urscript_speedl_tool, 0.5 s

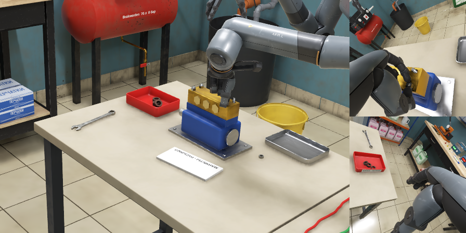R 206 525 1915, 0 100 0, -100 0 3, 96, tips 17 -13 122, 29 106 123, 6 107 125, -18 107 121. L 171 647 1466, 1 100 0, -7 0 -100, 3, tips 17 -31 107, 25 -59 109, 6 -44 69, -13 -41 61. Base. Camera 787, 2 43 90, 100 -5 0

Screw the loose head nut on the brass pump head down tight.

speedl(in_tool([0.000, 0.000, 0.000, 0.00, 0.00, 0.00]), a=5) # right
rq_move(0) # right
set_thumb([0.000, 0.000, 0.000]) # right
set_index([0.000, 0.000, 0.000]) # right
set_middle([0.000, 0.000, 0.000]) # right
set_ring([0.000, 0.000, 0.000]) # right
speedl(in_tool([0.000, 0.006, 0.002, 0.00, 0.00, -1.81]), a=5) # left
rq_move(233) # left
set_thumb([0.001, 0.004, 0.000]) # left
set_index([0.001, -0.006, 0.000]) # left
set_middle([0.000, 0.000, 0.011]) # left
set_ring([0.000, 0.000, 0.011]) # left
set_base([0.000, 0.000, 0.000])
